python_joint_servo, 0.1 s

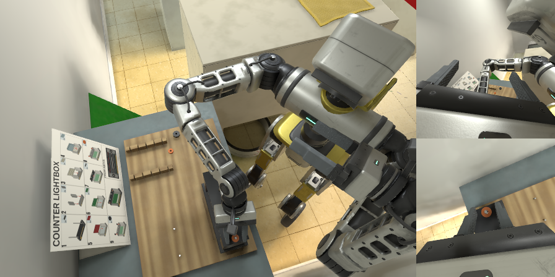R joints 97 26 -100 106 -105 53 37, 472 27 1035, 35 42 -84, 76 -64 0, 40. L joints 74 2 -1 119 92 -92 160, 298 18 1430, 0 -100 -6, -84 3 -53, 110. Torso joints 466. Base. Camera 576 43 1845, -31 -34 -89, -69 72 -3
right.servo_j([1.698, 0.458, -1.752, 1.849, -1.830, 0.928, 0.640])
right.gripper.move(0.040)
left.servo_j([1.296, 0.038, -0.011, 2.070, 1.611, -1.603, 2.800])
left.gripper.move(0.110)
torso.move(0.466)
base.move(0.000, 0.000, 0.000)

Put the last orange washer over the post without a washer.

right.servo_j([1.742, 0.488, -1.716, 1.870, -1.766, 0.967, 0.610])
left.servo_j([1.296, 0.038, -0.012, 2.070, 1.610, -1.603, 2.801])
